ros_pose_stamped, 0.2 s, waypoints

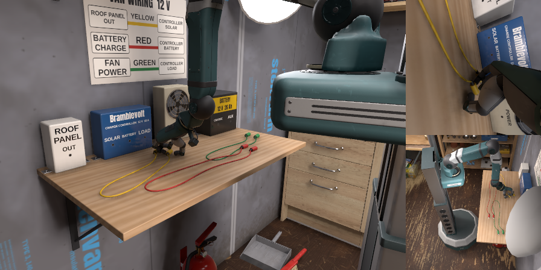R 544 -137 -1, 17 -44 -88, 96 27 5, 13, tips 16 27 106, 17 67 108, 6 44 74. Base. Camera 32 614 322, 44 -85 -27, -89 -46 1
pose: {position: {x: 0.5435, y: -0.1370, z: -0.0006}, orientation: {x: 0.592, y: 0.769, z: -0.125, w: 0.208}}
gripper: {position: 0.0134}
thumb: {thumb_x: 0.0164, thumb_y: 0.0270, thumb_z: 0.1063}
index: {index_x: 0.0173, index_y: 0.0672, index_z: 0.1076}
middle: {middle_x: 0.0062, middle_y: 0.0436, middle_z: 0.0739}
base: {forward: 0.0000, left: 0.0000, turn_left: 0.000}

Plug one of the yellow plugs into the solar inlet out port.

pose: {position: {x: 0.5436, y: -0.1369, z: -0.0016}, orientation: {x: 0.592, y: 0.768, z: -0.126, w: 0.208}}
gripper: {position: 0.0123}
thumb: {thumb_x: 0.0175, thumb_y: 0.0294, thumb_z: 0.1063}
index: {index_x: 0.0173, index_y: 0.0647, index_z: 0.1076}
middle: {middle_x: 0.0061, middle_y: 0.0437, middle_z: 0.0734}
